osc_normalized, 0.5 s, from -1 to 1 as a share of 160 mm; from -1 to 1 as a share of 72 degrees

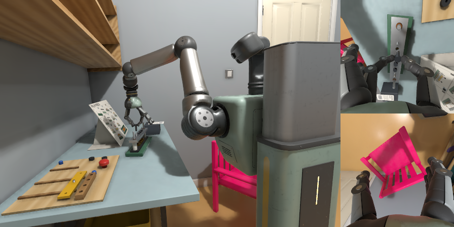R 485 -430 134, 0 0 -100, 0 100 0, 126, tips 0 -75 145, 23 74 147, 0 74 147, -23 74 147. L 437 439 152, -2 -4 -100, 33 94 -4, 12, tips 0 17 145, 23 -87 140, 0 -13 147, -23 -89 140. Base. Camera -491 492 338, 95 -26 -15, -27 -96 -6

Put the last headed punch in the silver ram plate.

[0.000, 0.000, 0.000, 0.000, 0.000, 0.000, -1.00, 0.000, 0.000, 0.000, 0.000, 0.000, 0.000, 0.000, 0.000, 0.000, 0.000, 0.000, 0.000, 0.035, -0.037, -0.070, 0.000, 0.000, 0.000, 1.00, 0.000, 0.000, 0.000, 0.000, 0.000, 0.000, 0.000, 0.000, 0.000, 0.000, 0.000, 0.000, 0.000, 0.000, 0.000]
